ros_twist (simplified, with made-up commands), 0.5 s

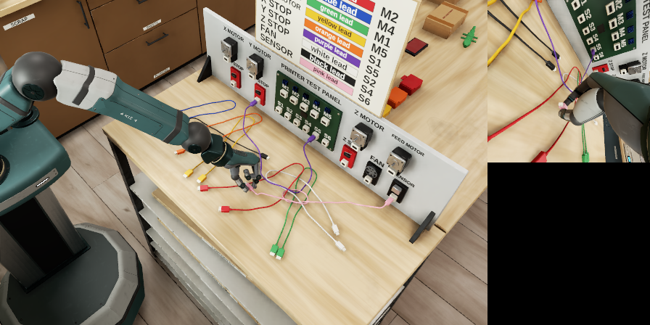R 527 512 30, 36 -10 -93, 27 96 0, 2, tips 15 35 123, 16 60 125, 7 45 64. Base. Camera 1023 33 1009, -45 42 -78, 69 73 -1

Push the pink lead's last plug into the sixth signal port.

twist: {linear: {x: 0.024, y: 0.013, z: -0.017}, angular: {x: -0.05, y: -0.29, z: 0.25}}
gripper: {position: 0.000}
thumb: {thumb_x: -0.001, thumb_y: 0.003, thumb_z: 0.002}
index: {index_x: 0.000, index_y: -0.008, index_z: 0.000}
middle: {middle_x: -0.002, middle_y: -0.001, middle_z: 0.020}
cmd_vel: {linear: {x: 0.000, y: 0.000}, angular: {z: 0.000}}
